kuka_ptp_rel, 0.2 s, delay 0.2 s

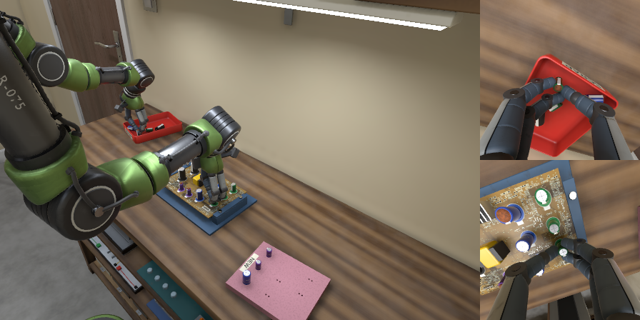R joints -8 3 87 32 -79 109, 489 -120 841, -4 -11 -99, -24 -96 11, 2, tips 0 -10 144, 12 10 146, -12 9 146. L joints 14 28 48 -38 -79 -81, 583 403 818, 1 -5 -100, -25 97 -5, 0, tips 0 10 144, 12 -15 147, -12 1 143. Torso joints 737. Base. Camera 38 -633 1415, 61 56 -56, 68 -73 1

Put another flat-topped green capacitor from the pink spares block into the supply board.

R: PTP_REL {A1 0.01, A2 -0.12, A3 0.55, A4 -0.04, A5 -0.33, A6 0.20}
R: GRIP(9.7)
R: SET_thumb({thumb_x 0.0, thumb_y -1.6, thumb_z 0.1})
R: SET_index({index_x 0.0, index_y 2.9, index_z -0.1})
R: SET_middle({middle_x 0.0, middle_y 2.9, middle_z -0.1})
L: PTP_REL {A1 -0.07, A2 -1.00, A3 3.28, A4 0.25, A5 -1.81, A6 -1.33}
L: GRIP(7.7)
L: SET_thumb({thumb_x 0.0, thumb_y 3.9, thumb_z 0.3})
L: SET_index({index_x 0.0, index_y -3.4, index_z -0.1})
L: SET_middle({middle_x 0.0, middle_y -3.3, middle_z 0.1})
